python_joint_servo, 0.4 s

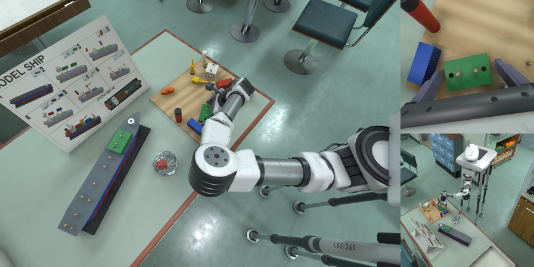R joints -31 102 109 128 122 78 -114, 674 -160 883, 49 9 -87, 18 -98 0, 106. Torso joints 672. Base. Camera 556 268 1625, 13 -40 -91, -92 -38 3
arm.servo_j([-0.543, 1.775, 1.902, 2.234, 2.121, 1.368, -1.996])
arm.gripper.move(0.106)
torso.move(0.672)
base.move(0.000, 0.000, 0.000)

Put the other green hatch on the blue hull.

arm.servo_j([-0.544, 1.774, 1.903, 2.235, 2.122, 1.367, -1.996])
arm.gripper.move(0.074)
